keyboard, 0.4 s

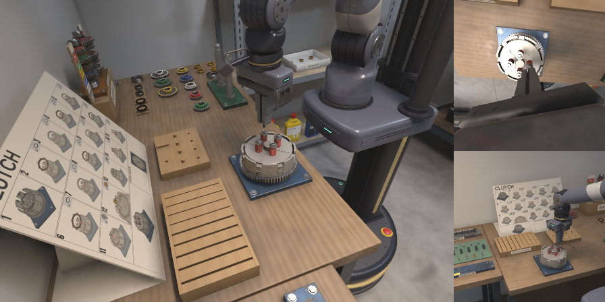R 57 325 514, 0 100 -1, -65 0 76, 4. Base. Camera 1344, -5 63 78, 100 8 0

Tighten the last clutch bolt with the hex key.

> d1 f2 q52 x4
